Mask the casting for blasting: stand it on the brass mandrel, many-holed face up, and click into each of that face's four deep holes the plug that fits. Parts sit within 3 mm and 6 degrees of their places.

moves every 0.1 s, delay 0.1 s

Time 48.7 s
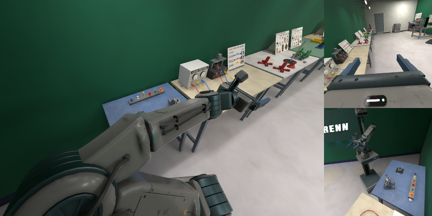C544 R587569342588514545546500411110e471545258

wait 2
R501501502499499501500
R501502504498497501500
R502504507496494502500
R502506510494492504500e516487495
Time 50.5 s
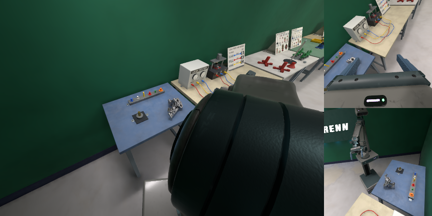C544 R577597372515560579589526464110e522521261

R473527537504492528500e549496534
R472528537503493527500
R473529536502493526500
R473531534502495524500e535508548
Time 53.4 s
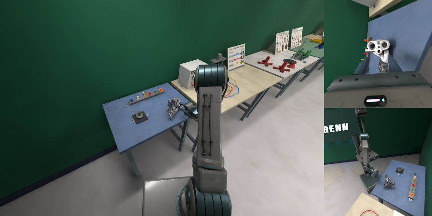C544 R537660415459543580541587474057e539555341

R476525510
R481519516
R487512518
R491509516
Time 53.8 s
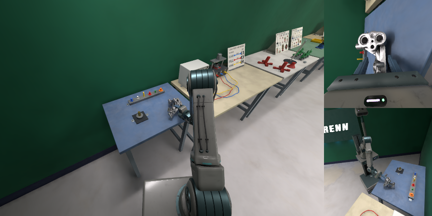C544 R527670420459543580541587474057e535563346

R495505512e493508505
R497503508
hold
R499501502
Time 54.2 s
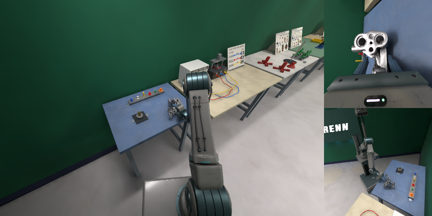C544 R526672424460543580541587474057e533565348

hold
R500501501500500500460
R500501501500500500460
R499501501500500500460
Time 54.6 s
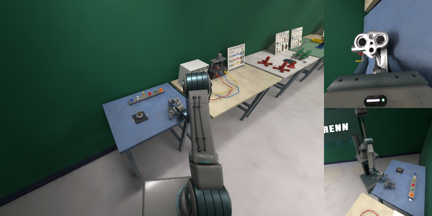C544 R526672424460544580541587473047e533565348

R500499500500500500490
R500499500500500500490
R500499500500500500490
hold
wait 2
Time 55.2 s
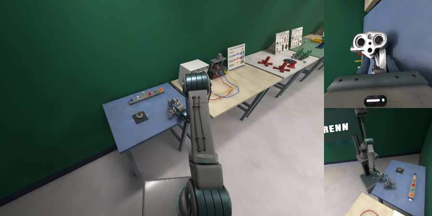C544 R526672424460544581542587474047e533565348

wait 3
R500498500
hold
hold
R500492500500499500500
R499485499500497498500
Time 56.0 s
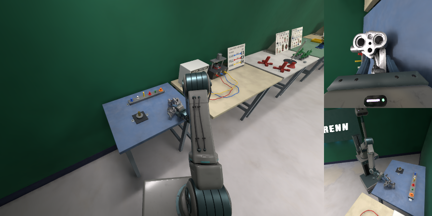C545 R525671424459545579543586473047e533564347

R497472498502494496500
R493464495503490494500
R485466494503487492500
R479475491502485491500
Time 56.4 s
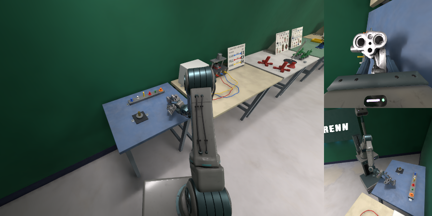C544 R522660423454548575554582481047e533555341

R473483490502484490500
R472486490502484490500
R472488489502484489500
R473489489502484489500
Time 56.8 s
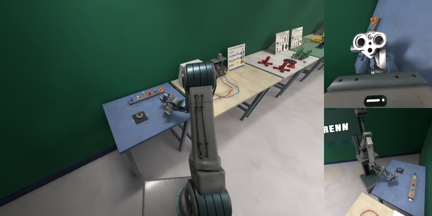C544 R511655418446556563569572496047e529549335

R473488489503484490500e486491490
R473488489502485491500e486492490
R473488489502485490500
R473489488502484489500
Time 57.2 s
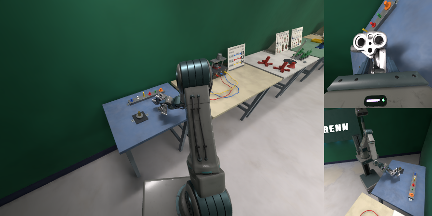C544 R498651413442565549580558518047e523545330

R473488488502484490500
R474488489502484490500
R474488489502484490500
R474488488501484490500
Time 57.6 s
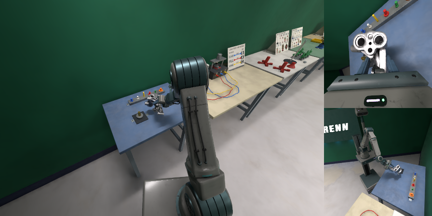C544 R487646409442573537581544538037e518542326

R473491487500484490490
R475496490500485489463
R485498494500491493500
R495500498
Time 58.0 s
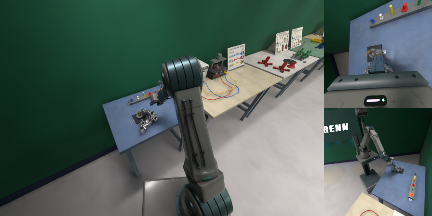C544 R479644405446579528578535552000e513541322

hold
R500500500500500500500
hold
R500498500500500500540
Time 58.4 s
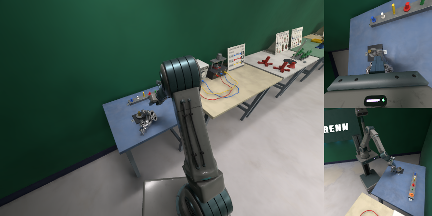C544 R479644405446580528578534552000e512541322

R501494500500500500540
R502492499502499500540
R502494496505496500539
R504498494509493500500
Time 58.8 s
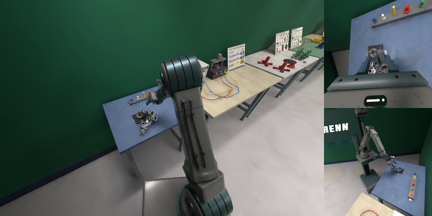C544 R479642405446579529577533555075e514539321

R506500492512491501500
R507501490514489501500
R507501489514488501500
R506501490514488501500
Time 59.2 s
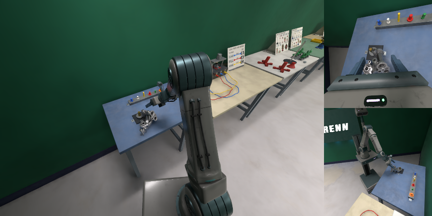C544 R482642401440572535567522571076e519537319

R506501490514489500500
R506501490513490500500
R505503492511491500500
R503508494508493501500
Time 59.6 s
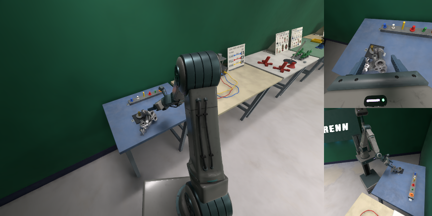C544 R484643397434564539555506584076e523536320

R501516497506495501500
R499520498
R499517500501499500500
R499511500
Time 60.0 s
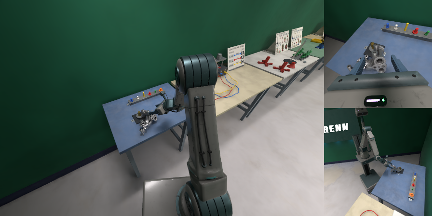C544 R484650396432562539552503586076e523540325

hold
hold
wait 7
R500501500
hold
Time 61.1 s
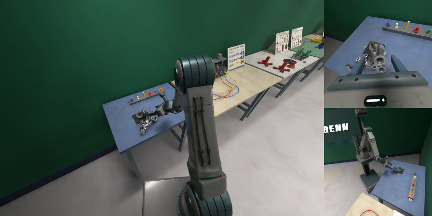C544 R484651396432562539552503586076e522541326

hold
hold
R498506501
R496512503
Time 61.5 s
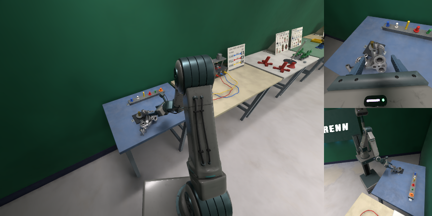C544 R484652396432562539552503585076e522542327

R492518504499500500500
R490520505
R489518505
R490513506
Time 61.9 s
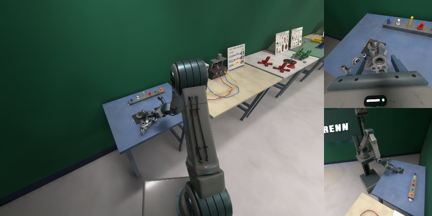C544 R479660399432563538552504586076e520547332

R493508504
R496504502
R498502501
hold
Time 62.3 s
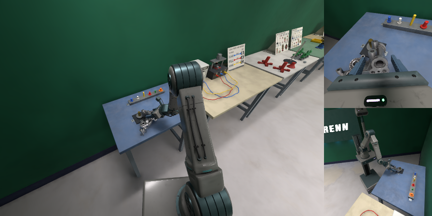C544 R478662400432563538552504586076e518549334

hold
R500499500500500500460
R500499500500500500460
R500500500500500500460
R501501500500500500490
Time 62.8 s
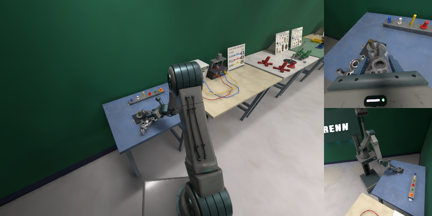C544 R478662400432563538552504585057e518549334

R501501500500500500490
R500501500500500500490
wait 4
R500496500
R501491501500499499500
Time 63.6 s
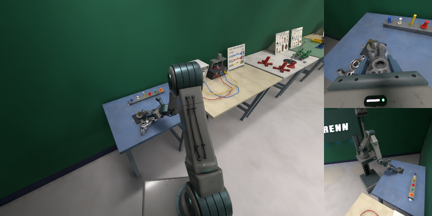C544 R478662400432562538552505585057e518549334

R503483505500498498500
R507480511499497497490e501492492
R510483518497494496490
R514492525495491494490
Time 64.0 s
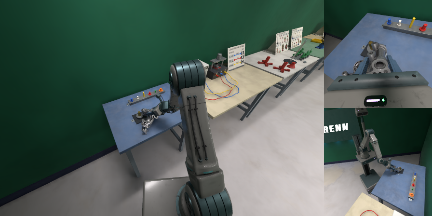C544 R479656402432565534548505587054e519547332

R517497531494490493500
R519497532494490493500
R517500528494491493500
R514504523495492494500
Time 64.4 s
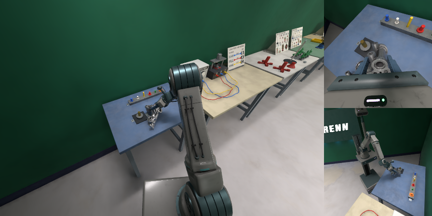C544 R487656416437576516534508594054e518555339

R509511514496494497500
R507517509498497498500
R504519505
R499518501502500498522
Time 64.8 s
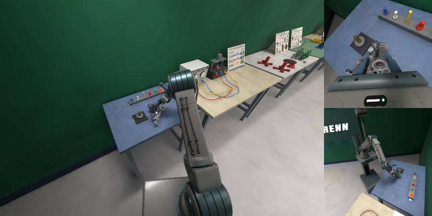C544 R490660421438578508529513595055e518564345

hold
R497508498502500499500
hold
R501500500
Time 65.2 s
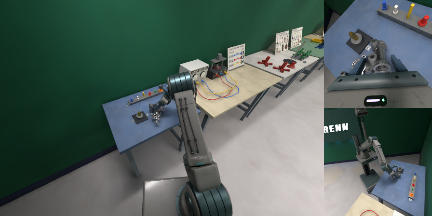C544 R489663421439579509529512595076e518564346

hold
R501499500
R503494499
R506489499
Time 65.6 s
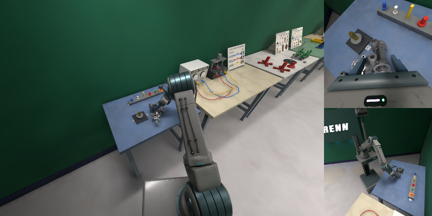C544 R490663421439579509529511595076e518564345

R510481498
R512476498
R512476498
R510480498
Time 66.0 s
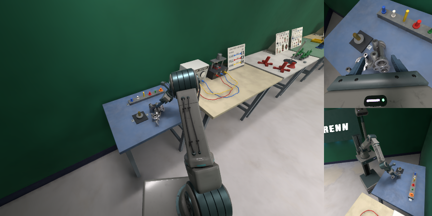C544 R495653420439579510529511595076e521558342

R506486499
R504492499
R501496500
Re497501500
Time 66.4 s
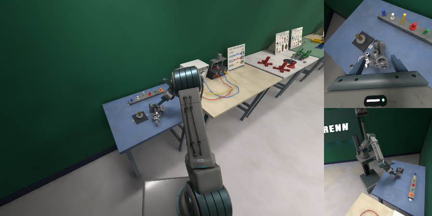C544 R496650420439579509529511595076e522556341

hold
hold
R500504500502499502500
R500507501503499505500
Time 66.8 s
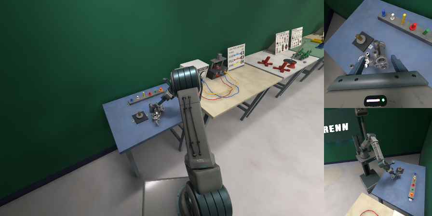C544 R496651420438578510528510595076e521557341

R500512502505498509500
R500515502506497511500
R499516502506497511500
R497514502505498509500
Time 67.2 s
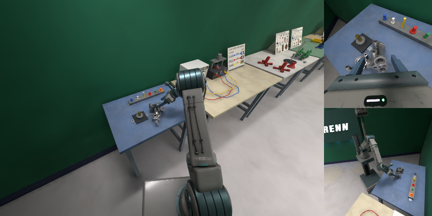C544 R496656421428568513524507597076e527561345

R494514502504498506500
R491513502503499504500
R491510502
R493505501500500501500
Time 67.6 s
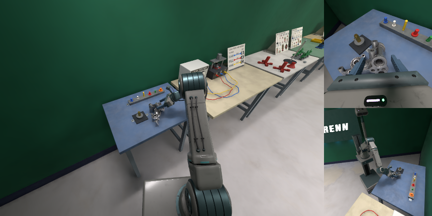C544 R493661421423563515522504597076e529565348

R496502500
hold
R500500500
R500500500500500500460
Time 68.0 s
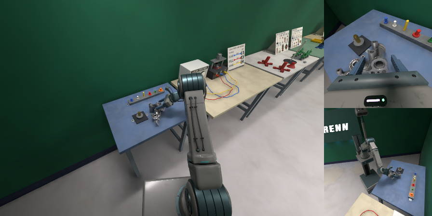C544 R492661422423562514522505597076e529566348

R500500500500500500460
R500500500500500500460
R500500501500500500490
R500500501500500500490
R500500500501500499490
hold
